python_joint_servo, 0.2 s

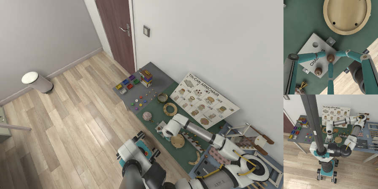R joints 107 26 -107 128 -90 75 90, 318 -17 826, 0 0 -100, -98 -17 0, 33, tips 0 -23 199, 20 11 199, -20 11 199. Torso joints 267. Base. Camera 115 41 1771, 30 33 -89, 74 -68 0
arm.servo_j([1.865, 0.460, -1.865, 2.228, -1.567, 1.309, 1.569])
arm.gripper.move(0.033)
arm.move_thumb(0.000, -0.023, 0.199)
arm.move_index(0.020, 0.011, 0.199)
arm.move_middle(-0.020, 0.011, 0.199)
torso.move(0.267)
base.move(0.000, 0.000, 0.000)

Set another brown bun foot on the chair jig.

arm.servo_j([1.871, 0.463, -1.859, 2.230, -1.559, 1.313, 1.567])
arm.gripper.move(0.034)
arm.move_index(0.021, 0.012, 0.199)
arm.move_middle(-0.020, 0.012, 0.199)
